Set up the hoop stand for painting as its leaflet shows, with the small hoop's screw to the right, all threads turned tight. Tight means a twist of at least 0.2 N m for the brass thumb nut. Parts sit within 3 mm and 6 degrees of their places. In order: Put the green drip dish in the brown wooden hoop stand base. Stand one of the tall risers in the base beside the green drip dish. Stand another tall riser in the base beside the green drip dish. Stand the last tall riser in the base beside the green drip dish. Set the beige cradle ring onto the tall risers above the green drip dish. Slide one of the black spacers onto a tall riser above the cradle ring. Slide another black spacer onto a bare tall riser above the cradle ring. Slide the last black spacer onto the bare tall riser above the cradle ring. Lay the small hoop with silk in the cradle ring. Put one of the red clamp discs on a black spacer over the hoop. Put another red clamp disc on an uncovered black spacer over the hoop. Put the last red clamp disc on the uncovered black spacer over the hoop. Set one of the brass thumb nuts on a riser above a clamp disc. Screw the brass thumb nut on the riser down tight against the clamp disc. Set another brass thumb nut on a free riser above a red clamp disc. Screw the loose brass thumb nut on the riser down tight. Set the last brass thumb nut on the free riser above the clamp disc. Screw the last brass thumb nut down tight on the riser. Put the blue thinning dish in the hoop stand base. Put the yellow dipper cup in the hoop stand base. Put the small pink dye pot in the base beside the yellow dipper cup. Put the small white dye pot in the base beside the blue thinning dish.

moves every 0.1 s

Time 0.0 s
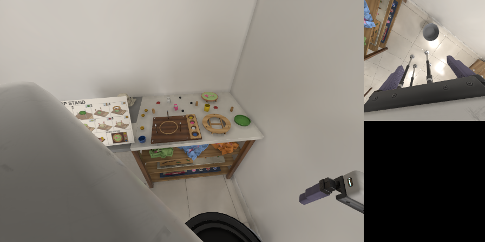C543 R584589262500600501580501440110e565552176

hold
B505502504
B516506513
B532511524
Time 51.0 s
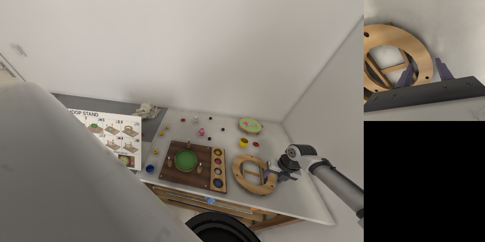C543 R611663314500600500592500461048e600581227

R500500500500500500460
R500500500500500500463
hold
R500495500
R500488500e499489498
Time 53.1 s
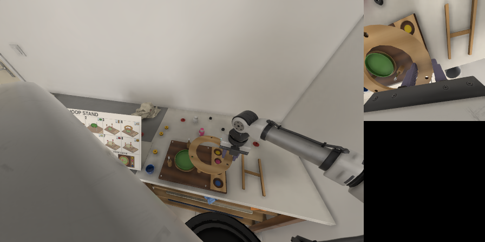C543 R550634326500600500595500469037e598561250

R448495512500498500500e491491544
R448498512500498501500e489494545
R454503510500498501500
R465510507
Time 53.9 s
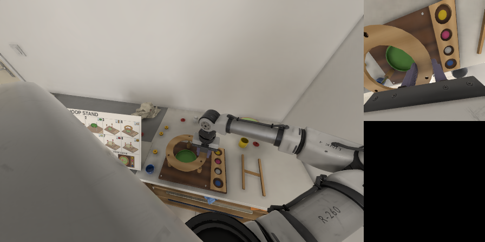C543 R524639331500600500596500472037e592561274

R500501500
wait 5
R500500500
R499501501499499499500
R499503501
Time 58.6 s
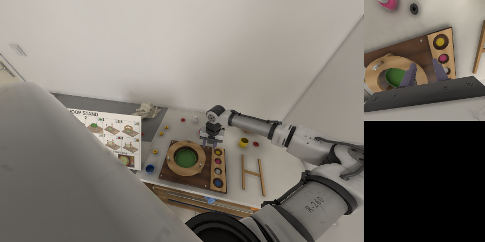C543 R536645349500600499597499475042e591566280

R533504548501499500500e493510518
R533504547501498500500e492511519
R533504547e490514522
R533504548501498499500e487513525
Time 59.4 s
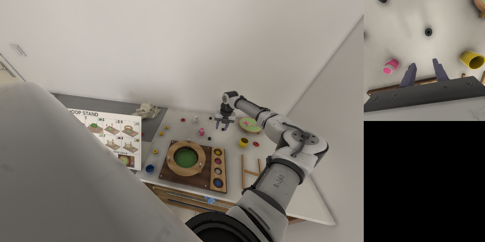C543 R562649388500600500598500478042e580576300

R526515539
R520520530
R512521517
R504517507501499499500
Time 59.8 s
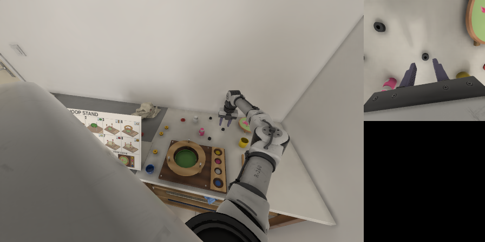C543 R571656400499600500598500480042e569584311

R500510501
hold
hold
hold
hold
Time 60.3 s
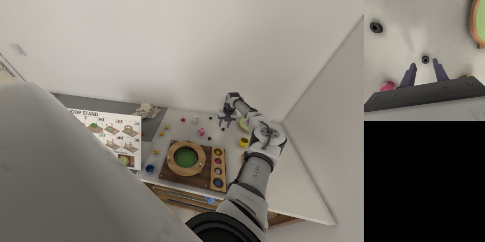C543 R571658401500600501598500481042e569586311

R501505499
R502510499
R502515498499500500500
R501515499
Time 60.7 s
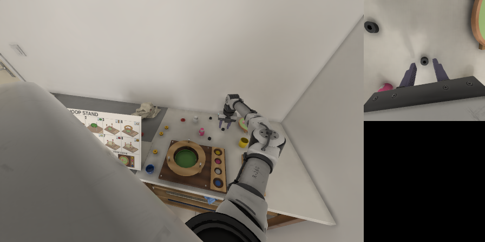C543 R571662400500600500598500480042e569588311

R500513499e498503500
R500508500
R500503500
hold
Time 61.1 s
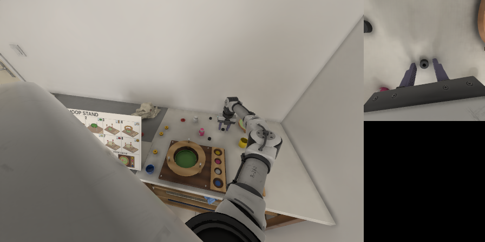C543 R571666400500600500598500481042e568589311

hold
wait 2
R500500501500500500460
R500500501500500500460
R500500500500500500460
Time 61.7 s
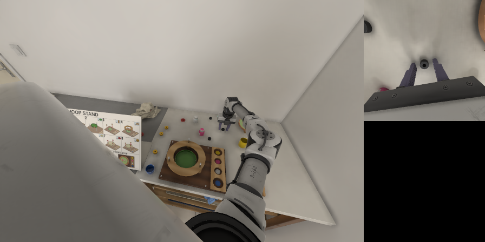C543 R571666400500600500598500481042e568589312

hold
hold
R500500500500500500469
hold
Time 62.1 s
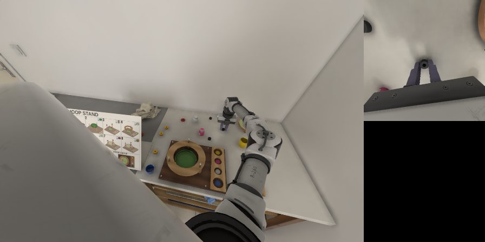C543 R572666400500600500598500480020e568589311

hold
R500496500
R500488500
R498478496
R493471490500499500500
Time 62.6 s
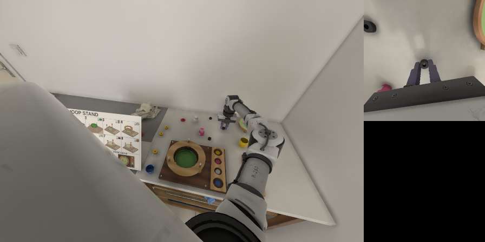C543 R571662400500600500598500481020e570587310

R487469480
R480471470500498500500e526474473
R476476463e526474470
R472480458499498501500e523477470
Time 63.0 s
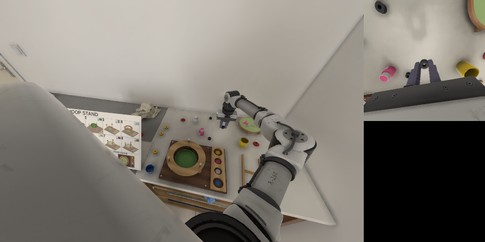C543 R564650389501600501598499483020e580577300

R470483456499498501500e521482469
R470486455499498501500e518483470
R470488455499498501500e515486473
R470488455499498501500e512485475
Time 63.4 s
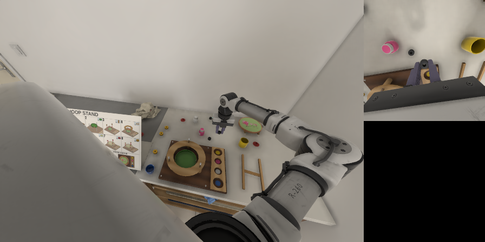C543 R553643371501600501599500485020e587570288

R470489455e510485476
R470489456500498500500e509487477
R469488456500498501500e507487479
R469488455499498501500e505487481
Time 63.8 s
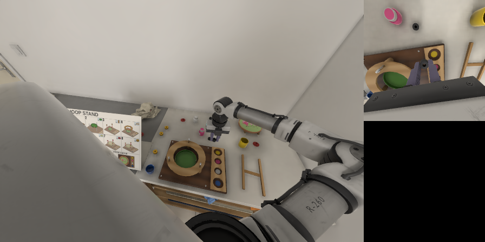C543 R541638353501600501599499488020e591564278

R470489455499498501500e504487482
R470489455499498500500e503488484
R469490456500498500500e502488486
R470493456499498501500e501490488
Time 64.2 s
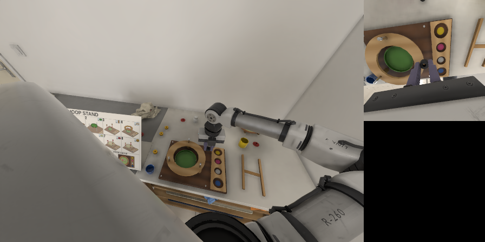C543 R529634335501600501600499491020e593559272

R473499461499498501500
R480507470
R487513482
R494515492
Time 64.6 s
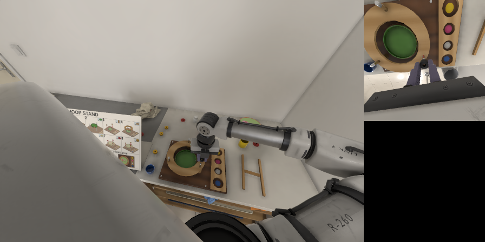C543 R521636322500600500600500493020e593558270

R498511498500499500500
hold
hold
hold
hold
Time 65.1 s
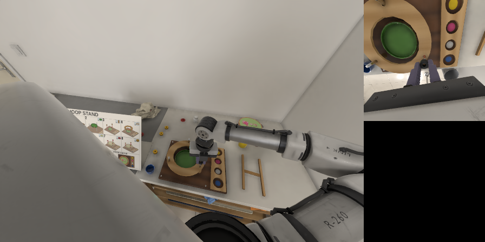C543 R521638321500600500600500493020e593559271

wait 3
R500501500
R501502501
R501503501
R501504500
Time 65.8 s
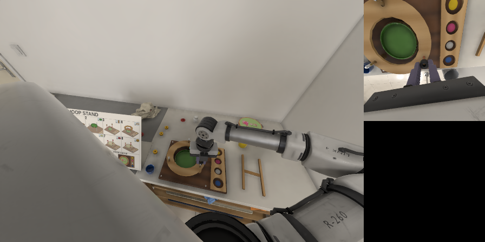C543 R521639321500600500600500493020e593560271

R500505500
R500505500
R500505500
R500505500
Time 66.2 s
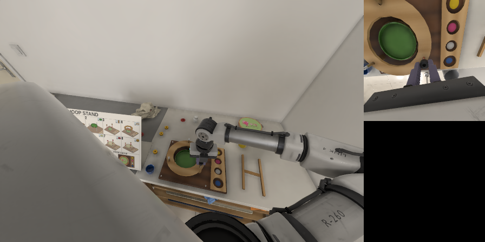C543 R521641321500600500600500493020e593561271

R500504500
hold
hold
hold
R500506500e500500501
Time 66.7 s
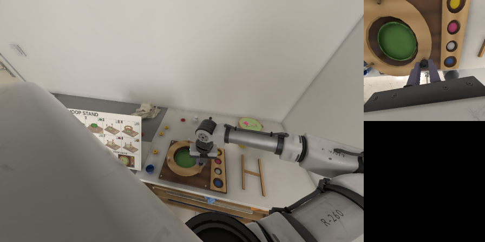C543 R521642321500600500600500493020e593561272

R499512500e501504503
R499515500e500507505
R500515500e500506504
R500513500
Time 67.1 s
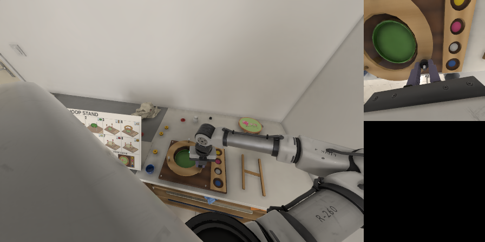C543 R521648321500600500600500493020e593563273

R500508500500500500516
R500504500
hold
hold
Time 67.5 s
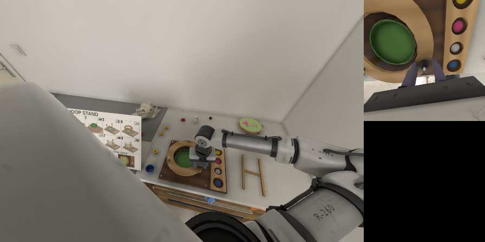C543 R521649321500600500600500493036e593564274

hold
hold
R500491500
R500482500500500500506
R500474501
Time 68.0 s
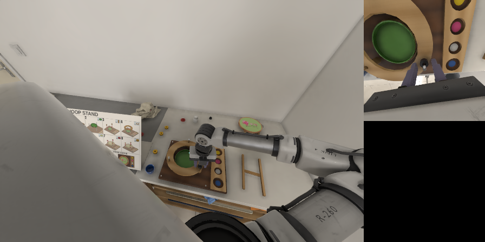C543 R521646321500600500600500493036e593562273

R501472503
R506476514500499500500
R511484526e497494504
R516494539500498500500e496500512
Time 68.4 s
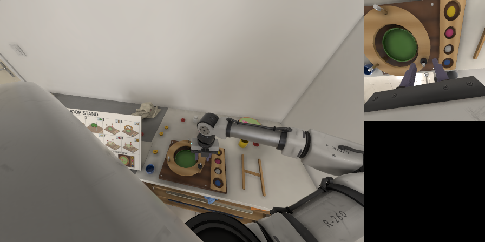C543 R523637327500600500600500494042e593559272

R518501546500497500500e495506518
R520507550500497500500e494511522
R521509550500497500500e493512523
R521510550500497500500e492513524
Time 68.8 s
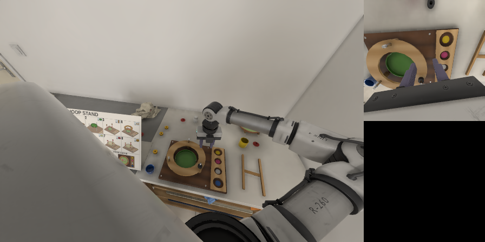C543 R530639346500600500600500498042e590562280

R521511549500497500500e491513524
R520513549501497500500
R520516548501497500500
R518519544
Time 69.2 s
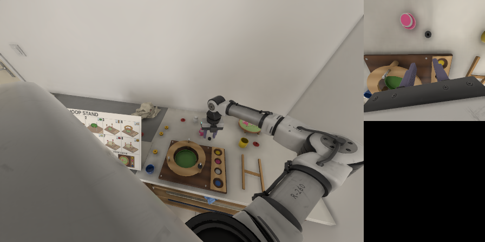C543 R538644366499600499600501502042e586569290

R516523538501498499500e487516523
R511527528501498499500
R507528519501498499500
R504524509
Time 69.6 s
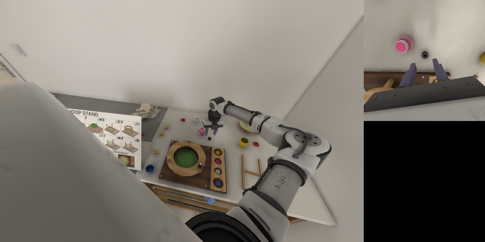C543 R543654378500600500600500505042e581576298

R502517503
R500509500
hold
hold
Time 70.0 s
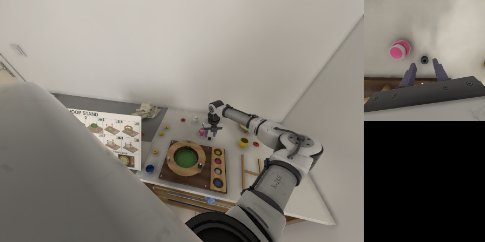C543 R543659379500600500600500505042e581579299

hold
hold
R500505500
R501510499
R501514499
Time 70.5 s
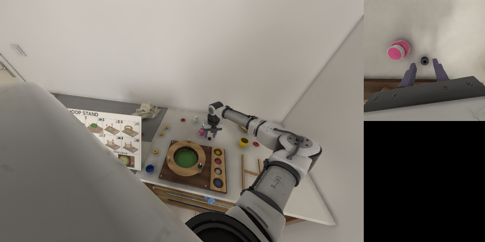C543 R543661378500600500600500505042e581580299

R501514499500499500500e500505500
R500512500e499503501
R500508500
R500504500
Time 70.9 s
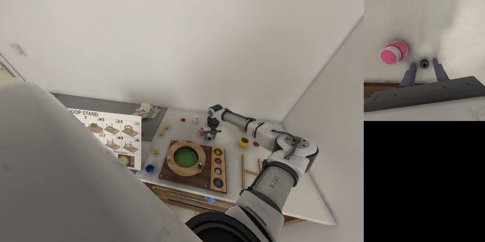C543 R544665378500600500600500506042e581582299

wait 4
R500500500500500500460
R500500500500500500460
R500500500500500500460
hold
R500500500500500500460
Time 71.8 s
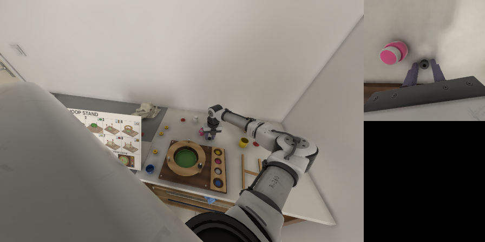C543 R544665378500600500600500506025e581582299

hold
hold
hold
R500495500
R500487500
